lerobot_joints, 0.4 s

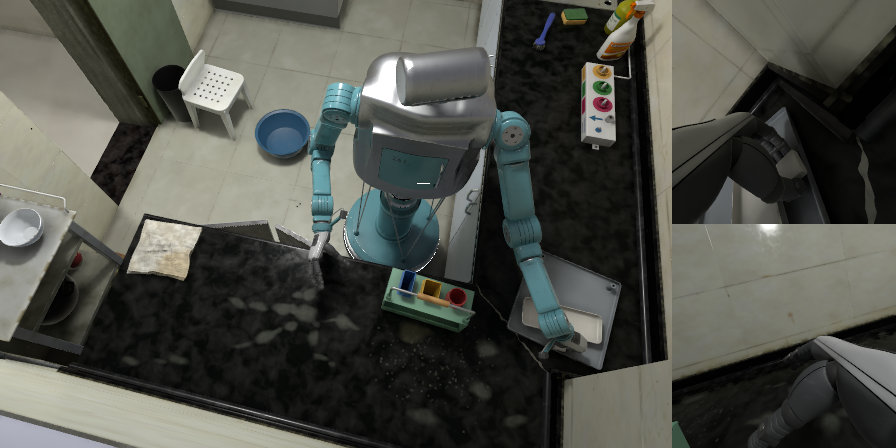R joints -6 16 -7 124 8 -31 68, 491 -174 135, 58 66 -47, 81 -55 23, 96, tips 15 -12 123, 21 106 124, 4 106 125. L joints 47 21 9 53 -25 -84 66, 535 560 29, -8 0 -100, -5 -100 0, 34, tips 15 -20 124, 21 -69 126, 5 -69 126. Torso joints 287. Base. Camera 898 -67 1449, -40 -10 -91, -21 98 -1
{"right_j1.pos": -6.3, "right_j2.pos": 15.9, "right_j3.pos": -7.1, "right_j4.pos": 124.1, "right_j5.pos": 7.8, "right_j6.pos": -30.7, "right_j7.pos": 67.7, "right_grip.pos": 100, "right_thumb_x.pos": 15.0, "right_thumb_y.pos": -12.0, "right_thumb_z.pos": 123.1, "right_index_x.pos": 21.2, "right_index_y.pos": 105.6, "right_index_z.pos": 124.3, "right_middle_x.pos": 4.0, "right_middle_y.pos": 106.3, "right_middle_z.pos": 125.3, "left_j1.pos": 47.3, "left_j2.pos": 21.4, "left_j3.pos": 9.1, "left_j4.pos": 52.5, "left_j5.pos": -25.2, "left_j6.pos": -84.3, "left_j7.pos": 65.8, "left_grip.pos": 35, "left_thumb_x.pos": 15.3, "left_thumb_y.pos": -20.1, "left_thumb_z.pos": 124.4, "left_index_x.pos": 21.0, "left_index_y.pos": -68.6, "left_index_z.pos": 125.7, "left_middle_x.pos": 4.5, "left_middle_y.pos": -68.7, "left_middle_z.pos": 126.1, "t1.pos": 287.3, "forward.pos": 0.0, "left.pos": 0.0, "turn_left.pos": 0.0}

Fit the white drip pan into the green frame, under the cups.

{"right_j1.pos": -6.4, "right_j2.pos": 15.9, "right_j3.pos": -7.1, "right_j4.pos": 124.1, "right_j5.pos": 7.9, "right_j6.pos": -30.7, "right_j7.pos": 67.7, "right_grip.pos": 100, "right_thumb_x.pos": 15.0, "right_thumb_y.pos": -12.0, "right_thumb_z.pos": 123.1, "right_index_x.pos": 21.2, "right_index_y.pos": 105.6, "right_index_z.pos": 124.3, "right_middle_x.pos": 4.0, "right_middle_y.pos": 106.3, "right_middle_z.pos": 125.3, "left_j1.pos": 47.3, "left_j2.pos": 21.5, "left_j3.pos": 9.2, "left_j4.pos": 53.4, "left_j5.pos": -25.2, "left_j6.pos": -85.0, "left_j7.pos": 65.4, "left_grip.pos": 16, "left_thumb_x.pos": 18.4, "left_thumb_y.pos": -54.7, "left_thumb_z.pos": 112.4, "left_index_x.pos": 20.0, "left_index_y.pos": -47.5, "left_index_z.pos": 117.9, "left_middle_x.pos": 4.5, "left_middle_y.pos": -57.7, "left_middle_z.pos": 120.8, "t1.pos": 287.3, "forward.pos": 0.0, "left.pos": -0.2, "turn_left.pos": 0.0}
